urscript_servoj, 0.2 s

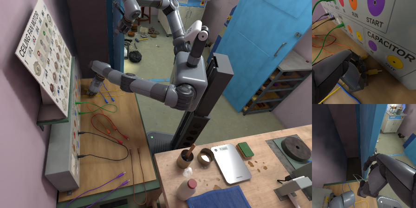R joints 135 74 -100 100 -82 104 -29, 514 -181 414, 49 19 -85, -9 -96 -26, 18, tips 18 22 108, 26 71 109, 6 44 75, -13 40 67. L joints 89 6 -99 36 -106 78 -24, 681 -32 12, 45 -19 -87, 2 -97 22, 0, tips 17 -34 108, 24 -50 108, 6 -44 69, -13 -41 62. Torso joints 646. Base. Camera 258 825 951, -5 -67 -74, -98 -9 16
servoj([2.3486, 1.2915, -1.7473, 1.7453, -1.4337, 1.8194, -0.4993]) # right
rq_move(207) # right
set_thumb([0.018, 0.022, 0.108]) # right
set_index([0.026, 0.071, 0.109]) # right
set_middle([0.006, 0.044, 0.075]) # right
set_ring([-0.013, 0.040, 0.067]) # right
servoj([1.5599, 0.1080, -1.7212, 0.6273, -1.8431, 1.3648, -0.4227]) # left
rq_move(255) # left
set_thumb([0.017, -0.034, 0.108]) # left
set_index([0.024, -0.050, 0.108]) # left
set_middle([0.006, -0.044, 0.069]) # left
set_ring([-0.013, -0.041, 0.062]) # left
set_torso([0.646])
set_base([0.000, 0.000, 0.0000])

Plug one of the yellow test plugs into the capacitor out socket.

rq_move(206) # right
set_thumb([0.018, 0.023, 0.108]) # right
set_ring([-0.013, 0.041, 0.067]) # right
servoj([1.5774, 0.1405, -1.7218, 0.6956, -1.8393, 1.3795, -0.3893]) # left
set_thumb([0.018, -0.042, 0.104]) # left
set_index([0.023, -0.043, 0.104]) # left
set_middle([0.006, -0.044, 0.066]) # left
set_ring([-0.013, -0.041, 0.060]) # left
set_base([0.000, 0.000, -0.0005])
